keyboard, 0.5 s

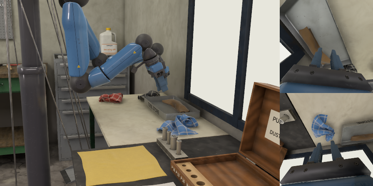R 108 287 1352, 40 91 12, -30 1 95, 30. L 132 364 1692, 17 98 5, -91 13 39, 30. Base. Camera 1289, 0 23 97, 100 -1 0

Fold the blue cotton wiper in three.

R> d22 f11 s7 k1 q1 j3 L> a19 r8 s16 i3 e17
